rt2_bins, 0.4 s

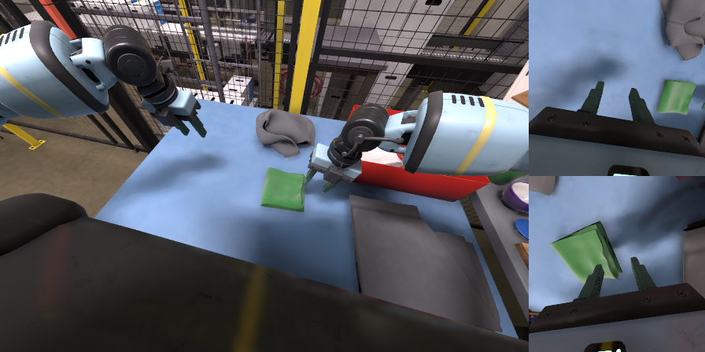R 487 -59 77, -2 20 -98, -5 -98 -20, 49. L 511 306 172, 25 -9 -96, 0 -100 9, 45. Base. Head 14 54. Camera 184 18 500, 56 14 -81, 25 -97 0

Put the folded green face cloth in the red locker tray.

0 133 154 110 128 124 152 142 128 128 128 128 128 128 150 128 128 128 128 128
